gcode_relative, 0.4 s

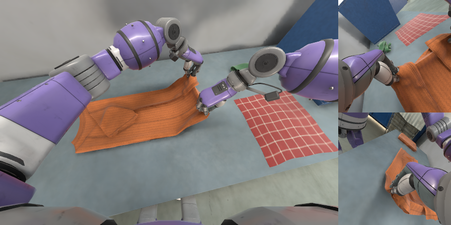R 349 -146 934, 0 -2 -100, -20 98 -2, 0, tips 12 39 125, 21 48 125, 3 53 127, -12 48 122. L 549 -105 931, 0 -2 -100, -20 98 -2, 0, tips 15 -35 124, 21 -51 125, 5 -50 126, -12 -47 122. Base. Head 0 62. Camera 140 0 1323, 47 0 -88, 0 -100 0

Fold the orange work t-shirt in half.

T1 G91 G1 X-7.0 Y33.5 Z43.2 A-1.4 B-0.1 C0.0 S0.0
T2 G91 G1 X-6.7 Y33.9 Z43.4 A-1.4 B-0.3 C0.2 S0.2
T2 M100 (thumb) 0.0 -0.9 -0.3
T2 M100 (index) 0.0 1.3 0.3
